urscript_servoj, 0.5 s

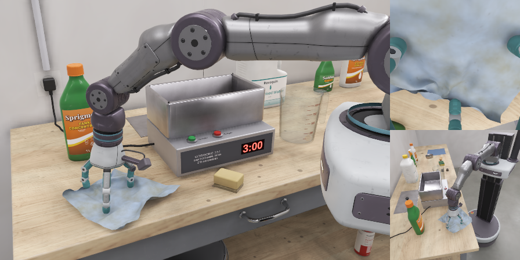R joints 1 83 46 44 -60, 581 -9 15, 12 0 -99, 51 86 6, 100, tips 0 -56 123, 52 30 123, -47 27 123. Torso joints 801. Camera 165 571 461, 31 -86 -40, -94 -34 -1
servoj([0.0194, 1.4450, 0.8075, 0.7638, -1.0492])
rq_move(41)
set_thumb([0.000, -0.056, 0.123])
set_index([0.052, 0.030, 0.123])
set_middle([-0.047, 0.027, 0.123])
set_torso([0.801])

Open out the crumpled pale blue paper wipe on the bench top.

servoj([0.0201, 1.5832, 0.4760, 0.9998, -1.0504])
rq_move(0)
set_thumb([0.000, -0.071, 0.122])
set_index([0.060, 0.035, 0.123])
set_middle([-0.059, 0.034, 0.123])
